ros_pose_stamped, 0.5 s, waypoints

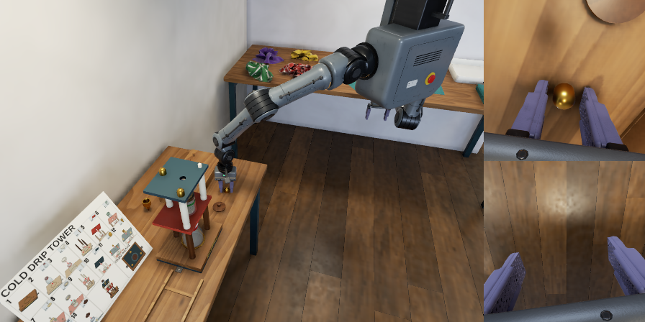R 329 -379 791, 0 0 -100, 58 82 0, 94. L 241 645 738, 0 0 -100, 50 87 0, 38. Base. Camera -756 1069 1763, 70 -35 -62, -46 -89 -1
right_pose: {position: {x: 0.3293, y: -0.3794, z: 0.7908}, orientation: {x: -0.302, y: -0.953, z: -0.002, w: 0.001}}
right_gripper: {position: 0.0940}
left_pose: {position: {x: 0.2413, y: 0.6446, z: 0.7380}, orientation: {x: 0.258, y: 0.966, z: -0.002, w: 0.003}}
left_gripper: {position: 0.0378}
base: {forward: 0.0000, left: 0.0000, turn_left: 0.000}

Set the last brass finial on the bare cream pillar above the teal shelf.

right_pose: {position: {x: 0.3294, y: -0.3794, z: 0.7909}, orientation: {x: -0.302, y: -0.953, z: -0.002, w: 0.001}}
left_pose: {position: {x: 0.2417, y: 0.6465, z: 0.7489}, orientation: {x: 0.258, y: 0.966, z: -0.001, w: 0.003}}
left_gripper: {position: 0.0110}
base: {forward: 0.0000, left: 0.0001, turn_left: 0.000}
